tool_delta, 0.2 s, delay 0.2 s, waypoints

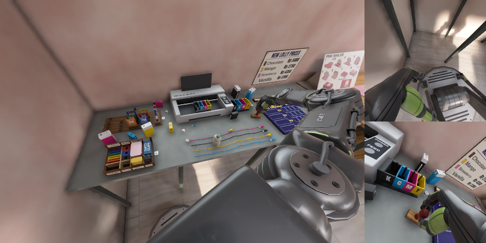R 516 555 600, -1 100 0, 7 0 100, 18, tips 15 31 123, 24 65 125, 6 64 124, -10 40 65, -21 39 59. L -208 787 -106, 67 74 -4, 53 -52 -67, 96, tips 15 12 123, 21 -106 124, 4 -106 125, -13 -107 122, -28 -104 102. Base. Head -33 48. Camera 1419, 0 74 67, 100 0 0

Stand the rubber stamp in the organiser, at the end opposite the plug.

R502501491500500500483t502518494i499492498m500492497r500499498l500500498 L500500500500500500500 B500500500
